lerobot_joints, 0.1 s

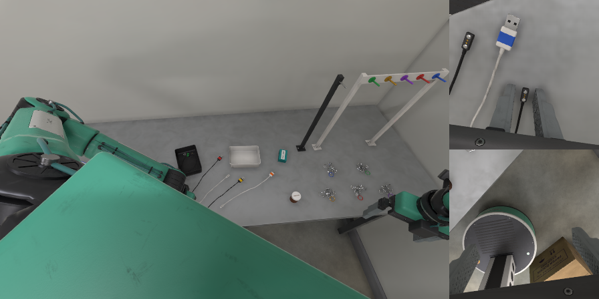R joints 108 59 -129 127 -98 65 -113, 440 -282 269, 0 1 -100, -1 -100 -1, 110. L joints 41 65 -103 121 34 -57 -98, 276 312 12, 0 -1 -100, -10 99 -1, 22. Torso joints 820. Head 29 55. Camera 117 35 800, 50 28 -82, 48 -88 0
{"right_j1.pos": 107.5, "right_j2.pos": 58.6, "right_j3.pos": -129.2, "right_j4.pos": 126.8, "right_j5.pos": -97.6, "right_j6.pos": 64.8, "right_j7.pos": -112.8, "right_grip.pos": 100, "left_j1.pos": 40.6, "left_j2.pos": 65.0, "left_j3.pos": -103.1, "left_j4.pos": 120.7, "left_j5.pos": 34.3, "left_j6.pos": -56.6, "left_j7.pos": -98.3, "left_grip.pos": 20, "t1.pos": 820.0, "pan.pos": 28.9, "tilt.pos": 55.1}

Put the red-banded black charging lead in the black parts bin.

{"right_j1.pos": 107.5, "right_j2.pos": 58.6, "right_j3.pos": -129.2, "right_j4.pos": 126.8, "right_j5.pos": -97.6, "right_j6.pos": 64.8, "right_j7.pos": -112.8, "right_grip.pos": 100, "left_j1.pos": 40.5, "left_j2.pos": 65.0, "left_j3.pos": -103.2, "left_j4.pos": 120.6, "left_j5.pos": 34.4, "left_j6.pos": -56.4, "left_j7.pos": -98.4, "left_grip.pos": 0, "t1.pos": 820.0, "pan.pos": 28.9, "tilt.pos": 55.0}
